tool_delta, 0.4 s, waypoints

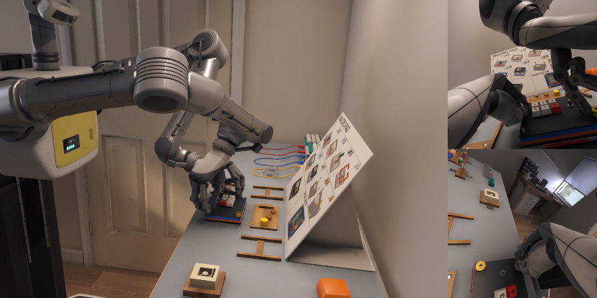R -30 434 870, 0 100 -1, -75 -1 -66, 5, tips 17 39 134, 27 61 136, 7 60 135, -11 46 60. L 39 445 973, 51 77 -39, -85 53 -6, 0, tips 19 -52 129, 25 -62 135, 7 -64 135, -11 -45 64. Base. Camera 481, 1 30 95, 100 -2 0

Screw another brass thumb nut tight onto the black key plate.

R503499501500499607495t501522492i495484493m499492496r500500501 L498504506499500499500t497508503i499503499m500504499r500500500 B500500500
